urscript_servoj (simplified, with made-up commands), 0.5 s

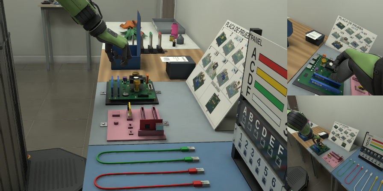R joints -50 91 132 -43 107, 358 -323 928, 7 15 -99, 97 -24 3, 13, tips 15 32 124, 24 60 125, 6 61 125, -10 40 66. Torso joints 770. Base. Camera 156 -1428 1273, 24 89 -39, 97 -26 2
servoj([-0.8752, 1.5859, 2.3004, -0.7499, 1.8741])
rq_move(220)
set_thumb([0.015, 0.032, 0.124])
set_index([0.024, 0.060, 0.125])
set_middle([0.006, 0.061, 0.125])
set_ring([-0.010, 0.040, 0.066])
set_torso([0.770])
set_base([0.000, 0.000, 0.0000])

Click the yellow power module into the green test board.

servoj([-0.8746, 1.5752, 2.2958, -0.7411, 1.8645])
rq_move(223)
set_thumb([0.015, 0.033, 0.124])
set_index([0.024, 0.061, 0.125])
set_middle([0.006, 0.060, 0.125])
set_torso([0.773])
set_base([0.000, 0.000, 0.0005])
